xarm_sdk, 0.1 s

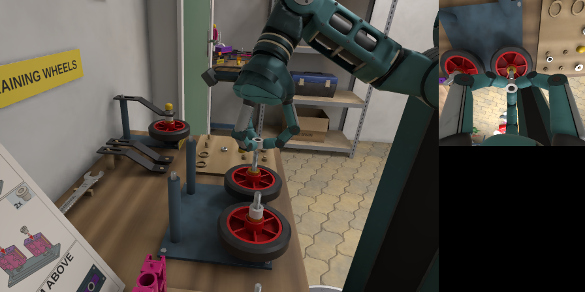R 322 -145 108, 0 0 -100, -93 -36 0, 15, tips 0 -17 135, 13 8 136, -13 8 136. Base. Camera 615 217 329, -46 -78 -43, -87 49 4
arm.set_servo_cartesian([322.2, -144.9, 108.1, 179.8, 0.0, -69.1])
arm.set_gripper_position(87)
arm.move_thumb(0.0, -16.8, 135.3)
arm.move_index(13.3, 7.7, 135.7)
arm.move_middle(-13.4, 7.8, 135.7)
base.move(0.0, 0.0, 0.0)

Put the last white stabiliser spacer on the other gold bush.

arm.set_servo_cartesian([322.2, -144.9, 100.0, 179.8, -0.1, -69.1])
arm.set_gripper_position(4)
arm.move_thumb(0.0, -13.0, 133.2)
arm.move_index(8.4, 2.7, 131.7)
arm.move_middle(-8.5, 2.8, 131.6)
base.move(0.2, 0.0, 0.0)
